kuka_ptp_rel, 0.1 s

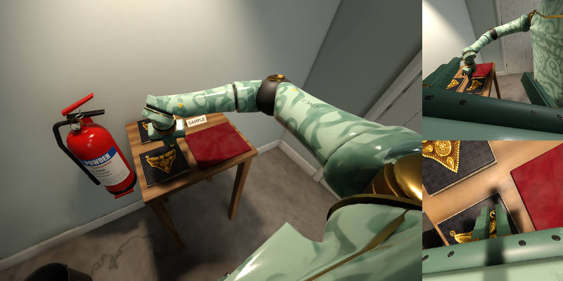R joints 90 29 -93 90 -148 96 57, 596 -158 848, 31 -12 -94, -37 -93 0, 12. L joints 27 42 26 121 -80 109 -93, 358 256 1148, 2 -100 -7, -91 1 -41, 110. Torso joints 263. Camera 164 -45 1298, 57 -39 -72, -56 -83 0

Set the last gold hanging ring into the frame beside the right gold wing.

R: PTP_REL {A1 -0.48, A2 0.09, A3 -0.06, A4 -0.06, A5 -0.25, A6 -0.42, A7 0.22}
R: GRIP(8.0)
